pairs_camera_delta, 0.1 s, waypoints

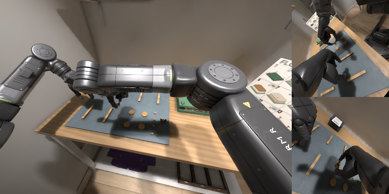R -132 27 461, 1 74 67, 24 -65 72, 16, tips 15 26 124, 16 69 125, 7 45 62, -10 43 56, -22 42 51. L -298 4 487, 3 77 64, -98 -9 16, 27, tips 15 -18 124, 15 -77 125, 6 -43 74, -10 -40 66, -21 -39 59. Base. Head 0 30. Camera 435, 0 -76 -65

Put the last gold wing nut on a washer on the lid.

R: position x=+63 y=+6 z=-7 rotation rx=+0.0 ry=+0.3 rz=+0.4 grip=-16 thumb thumb_x=+1 thumb_y=+12 thumb_z=-3 index index_x=+1 index_y=-11 index_z=-3 middle middle_x=+0 middle_y=-1 middle_z=+1 ring ring_x=+0 ring_y=-1 ring_z=+0 little little_x=+0 little_y=+0 little_z=+0 | L: position x=+62 y=+7 z=-7 rotation rx=-0.1 ry=-0.4 rz=-0.2 grip=+1 thumb thumb_x=+0 thumb_y=+0 thumb_z=+0 middle middle_x=+0 middle_y=+0 middle_z=+0 ring ring_x=+0 ring_y=+0 ring_z=+0 little little_x=-1 little_y=+0 little_z=+0 | base forward=+0 left=+0 turn_left=+0.0 | head pan=-0.2 tilt=+0.1
